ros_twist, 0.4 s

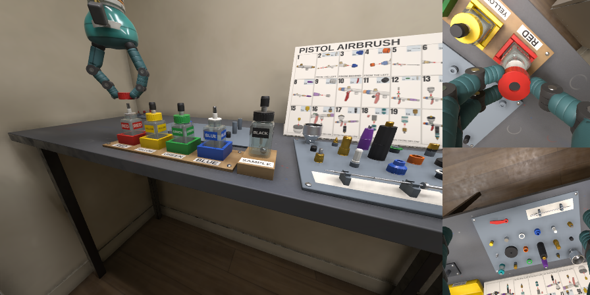R 352 -119 259, 0 0 -100, 0 100 0, 126, tips 0 -75 146, 12 74 147, -12 74 147. L 343 440 126, -1 0 -100, -78 63 0, 23, tips 0 20 145, 12 -19 147, -12 -20 146. Base. Head 34 20. Camera 169 53 123, 77 53 -35, 56 -83 0

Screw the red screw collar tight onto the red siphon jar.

right_twist: {linear: {x: 0.000, y: 0.000, z: 0.000}, angular: {x: 0.00, y: 0.00, z: 0.00}}
right_gripper: {position: 0.126}
right_thumb: {thumb_x: 0.000, thumb_y: 0.000, thumb_z: 0.000}
right_index: {index_x: 0.000, index_y: 0.000, index_z: 0.000}
right_middle: {middle_x: 0.000, middle_y: 0.000, middle_z: 0.000}
left_twist: {linear: {x: 0.001, y: 0.002, z: -0.005}, angular: {x: 0.00, y: 0.00, z: -0.11}}
left_gripper: {position: 0.008}
left_thumb: {thumb_x: 0.000, thumb_y: 0.000, thumb_z: 0.000}
left_index: {index_x: 0.000, index_y: 0.000, index_z: 0.000}
left_middle: {middle_x: 0.000, middle_y: 0.000, middle_z: 0.000}
cmd_vel: {linear: {x: 0.000, y: 0.000}, angular: {z: 0.000}}
head: {pan: 0.00, tilt: 0.00}
